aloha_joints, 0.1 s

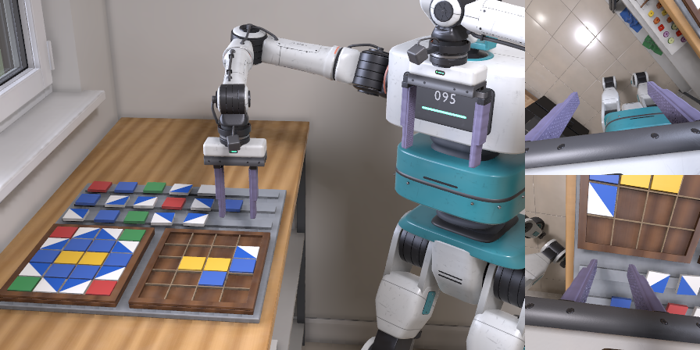R joints 113 67 -116 111 97 -82 6, 417 -333 66, 0 1 -100, 58 -81 0, 57. L joints 129 29 -86 113 -49 97 -92, 295 79 283, 0 0 -100, 0 -100 0, 128. Torso joints 351. Base. Camera 1394 681 787, -66 -63 -41, -68 73 -2
[2.249, 0.510, -1.498, 1.971, -0.861, 1.689, -1.612, 1.00, 1.974, 1.164, -2.027, 1.940, 1.691, -1.433, 0.108, 0.45, 0.351, 0.000, 0.000, 0.000]

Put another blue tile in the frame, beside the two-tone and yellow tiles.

[2.250, 0.510, -1.498, 1.971, -0.861, 1.690, -1.612, 1.00, 2.000, 1.327, -2.026, 2.002, 1.647, -1.498, 0.030, 0.45, 0.351, 0.000, 0.000, 0.000]
